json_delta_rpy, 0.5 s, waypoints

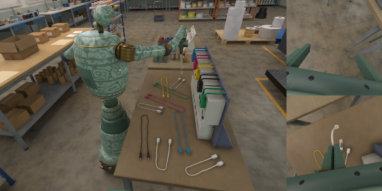R 659 -306 1104, 20 8 -98, 38 -93 0, 3. L 364 403 1038, 66 1 -75, 1 -100 0, 110. Base. Camera -657 -984 1674, 60 54 -58, 64 -77 -5

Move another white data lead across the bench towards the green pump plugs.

{"right": {"position": {"x": -21.4, "y": 35.0, "z": -42.1}, "rotation": {"roll": -1.0, "pitch": 1.9, "yaw": 7.4}, "grip": 0.00}, "left": {"position": {"x": 0.1, "y": 0.4, "z": -0.2}}}
